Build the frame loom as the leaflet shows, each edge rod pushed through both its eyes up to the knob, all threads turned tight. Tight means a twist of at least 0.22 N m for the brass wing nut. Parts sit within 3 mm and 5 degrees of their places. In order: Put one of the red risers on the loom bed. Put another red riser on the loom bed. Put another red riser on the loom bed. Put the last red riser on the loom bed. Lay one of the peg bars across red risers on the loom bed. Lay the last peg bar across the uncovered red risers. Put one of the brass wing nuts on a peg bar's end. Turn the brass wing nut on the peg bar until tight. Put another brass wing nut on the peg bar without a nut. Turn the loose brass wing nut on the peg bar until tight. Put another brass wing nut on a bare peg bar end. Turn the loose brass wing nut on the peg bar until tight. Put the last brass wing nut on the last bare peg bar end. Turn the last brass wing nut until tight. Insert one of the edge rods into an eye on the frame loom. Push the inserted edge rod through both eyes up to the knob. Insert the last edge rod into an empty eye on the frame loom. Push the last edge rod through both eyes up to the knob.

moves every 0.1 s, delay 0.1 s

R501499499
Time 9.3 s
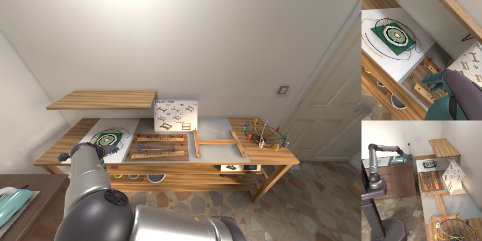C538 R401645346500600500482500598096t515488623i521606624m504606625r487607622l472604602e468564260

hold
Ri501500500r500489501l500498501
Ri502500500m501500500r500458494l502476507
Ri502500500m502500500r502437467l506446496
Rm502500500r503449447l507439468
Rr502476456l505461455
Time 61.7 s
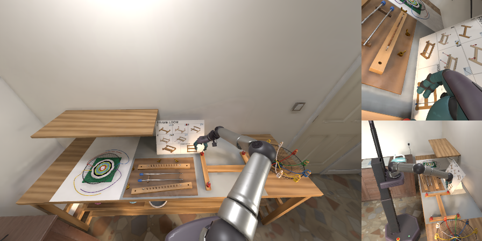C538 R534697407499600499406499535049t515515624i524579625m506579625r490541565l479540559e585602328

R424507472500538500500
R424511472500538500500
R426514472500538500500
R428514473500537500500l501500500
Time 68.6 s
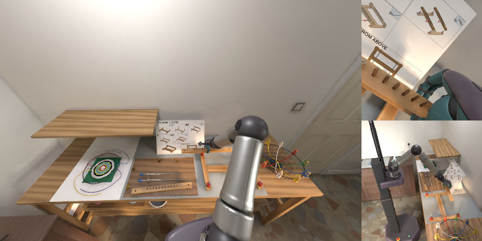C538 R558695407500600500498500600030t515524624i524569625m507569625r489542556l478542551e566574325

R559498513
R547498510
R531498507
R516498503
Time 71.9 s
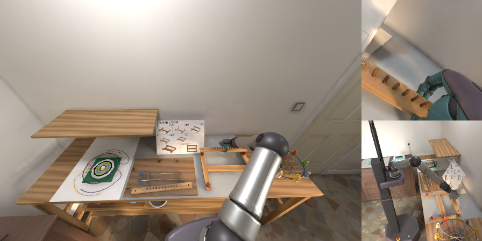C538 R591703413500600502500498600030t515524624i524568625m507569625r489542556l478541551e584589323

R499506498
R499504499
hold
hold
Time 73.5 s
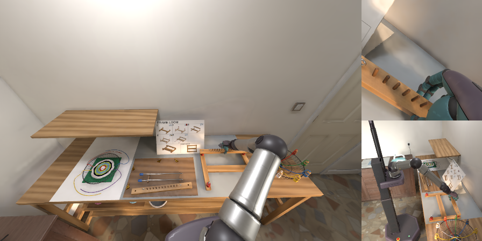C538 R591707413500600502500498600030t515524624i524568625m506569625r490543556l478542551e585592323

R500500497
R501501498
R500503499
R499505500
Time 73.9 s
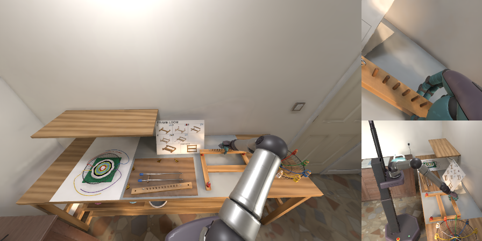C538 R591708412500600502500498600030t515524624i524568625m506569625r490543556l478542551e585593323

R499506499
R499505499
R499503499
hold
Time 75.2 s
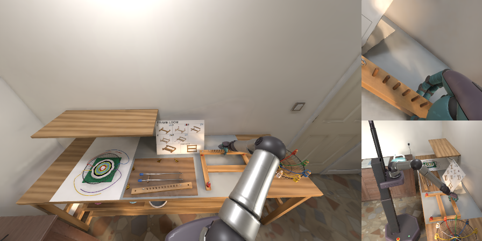C538 R591710413500600502500498600033t514522624i524570626m506570625r490543556l478542551e586595324

Rt501493500i500509500m500509500r500498503l500499501
Rt501495500i500506500m500506500r500499503l501498505
Rm500503500r500498507l500499504
R500496499t500500501r500500504l500499503
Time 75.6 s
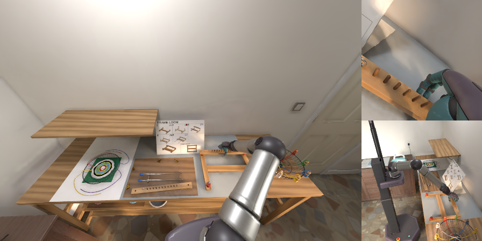C538 R591711413500600502500498600047t515516624i524578626m506578625r490542559l478540554e586595324

R499481498t500501500r500500504l500500502
R496465497t500499500i500502500m500501500r500500502
R480457488r500500502l501500502
R460461477500499500500r500500502
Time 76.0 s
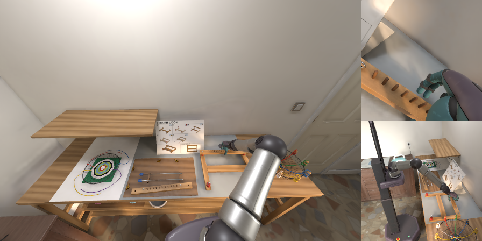C538 R591704412500600502500498600048t515516624i524578626m506578625r490541564l478540557e583588322

R441474466l501500502
R431487460499498500500r500499501
R426495457499498500500r500499501
R425499456499498500500
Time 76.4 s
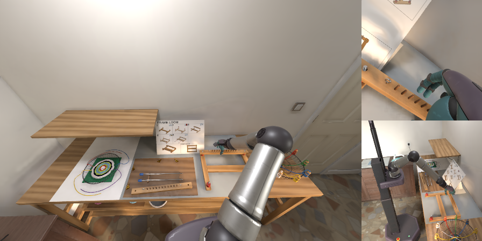C538 R573696402500600502499498600050t515515624i524579626m506579625r490541566l479540559e576575319

R425500456500498500500
R425500455500498500500e471482502
R425500456500498500500e469485505
R425500456499498500500e465487507
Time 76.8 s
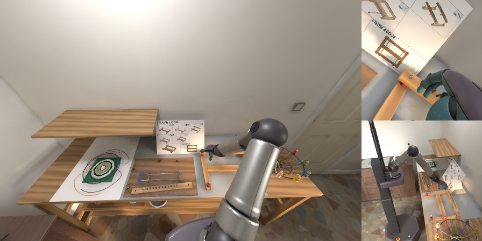C538 R548696388500600502497498600050t515515624i524579626m506579625r490540566l479540559e567568319

R425502456499498500500
R425505456499498500500
R425509456499498500500
R426512456500498500500
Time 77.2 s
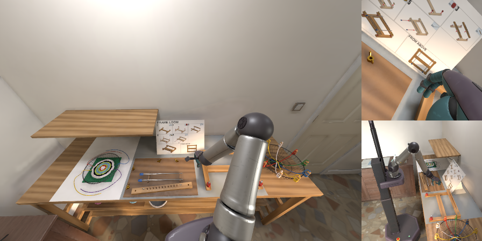C538 R524697375501600501495499600050t515515624i524579626m506579625r490540566l479540559e554566324

R427515456500498500500e456516526
R427517456500498500500e454522527
R428517457499498500500e449525526
R428518457499498500500e443527523
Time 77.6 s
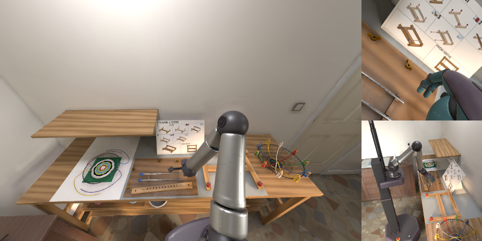C538 R500702361501600501493499600050t515515624i524579626m506579625r490540566l479540559e539572332

R429517458e440528519
R433516460500498500500
R444513466
R458510474
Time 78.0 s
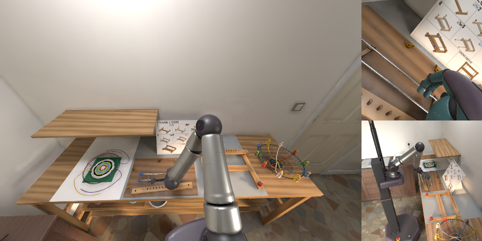C538 R477708348501600500491500600050t515515624i524579626m506579625r490540566l479540559e520580337

R475506484
hold
R498500497
hold
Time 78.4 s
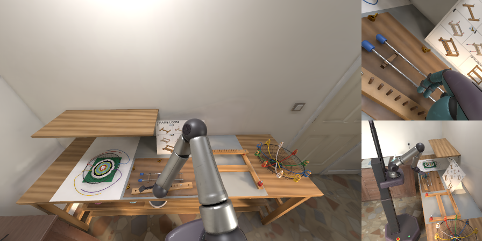C538 R468710343501600501490500600050t515515624i524579626m506579625r490540566l479540559e514583338

R501499499
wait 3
R502500500
hold
hold
R502499500
hold
hold
R502510500499499501500
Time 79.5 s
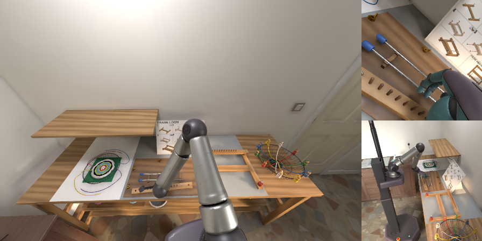C538 R469710343501600500490500600050t515515624i524579626m506579625r490540566l479540559e514583338

R502521500
R502527500
R501525499e497527511
R501516499e498519507
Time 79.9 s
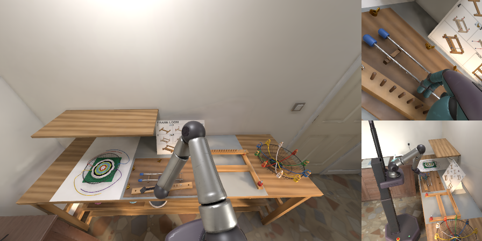C538 R469717343500600499489501599050t515515624i524579626m506579625r490540566l479540559e513590341

hold
hold
Rt500506500i500494500m500494500
Rt500512500i500488500m500488500
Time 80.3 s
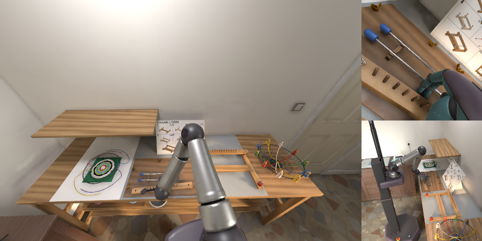C538 R469719343500600500489500599048t515515624i524578626m506578625r490540566l479540559e513592342

Rt500512500i500487500m500488500
Rt500511500i500487500m500488500
Rt500505499i499497499m500497499
Rt502519494i498493497m500493496r500500497l500500498
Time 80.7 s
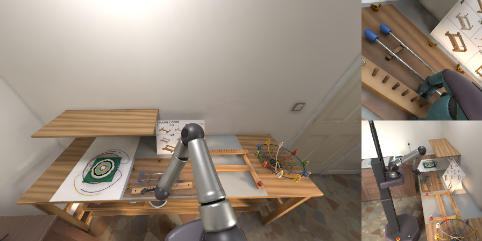C538 R469719343500600500489500599032t515521625i525568626m506568627r490540566l479540559e513592342

R501500498t503532488i497488495m500488493
Rt504534487i498485495m500485493r500500497l501500497
Ri498482495m499483493r500500497
Rt503532489l501501498
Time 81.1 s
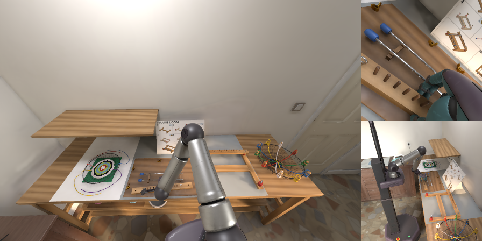C538 R469719343500600500489500599030t515525624i524569625m506569625r490540562l479540556e513592342

Rr500500497l500500498
Rt503532488r500500497l500500498
hold
Rr500501497l500501498
hold
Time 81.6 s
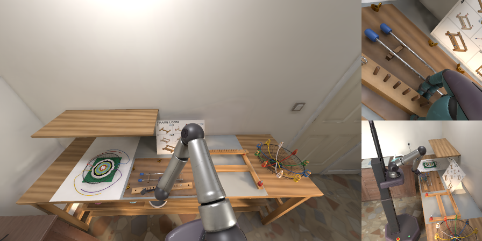C538 R469719343500600500489500599030t515524624i524569625m506569625r490540559l479540553e513592342

R501491499
R501476499r500501499l500501498
R508461500
R520450501
